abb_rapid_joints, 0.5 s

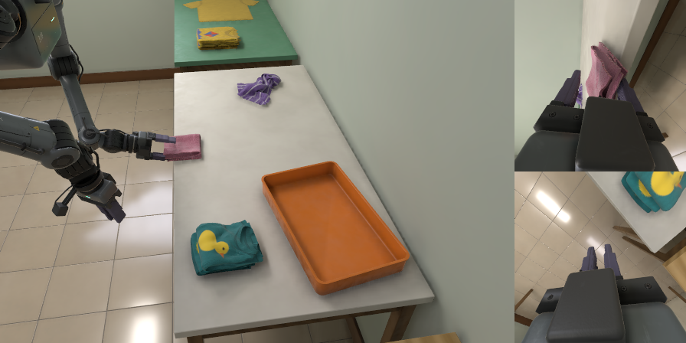R joints 36 100 -87 135 -29 -24 53, 235 -383 192, 22 12 -97, 81 -58 11, 18. L joints -9 16 -67 72 65 2 -57, 350 118 27, 97 0 -26, -26 0 -97, 69. Torso joints 567. Base. Camera 472 -1166 933, 12 77 -63, 99 -16 0
T_ROB_R: MoveAbsJ [36.2,100.3,-86.5,135.4,-28.9,-24.0,52.7], vmax, fine, tool0;
T_ROB_R: g_MoveTo 17.7;
T_ROB_L: MoveAbsJ [-8.8,16.0,-66.7,71.5,64.5,1.9,-57.5], vmax, fine, tool0;
T_ROB_L: g_MoveTo 69.4;
Set_torso [566.9];
Set_base [0.0,0.0,0.0];

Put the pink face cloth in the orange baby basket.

T_ROB_L: MoveAbsJ [-8.9,14.7,-66.3,68.4,64.4,3.3,-55.9], vmax, fine, tool0;
T_ROB_L: g_MoveTo 59.5;
Set_base [0.0,0.1,0.0];
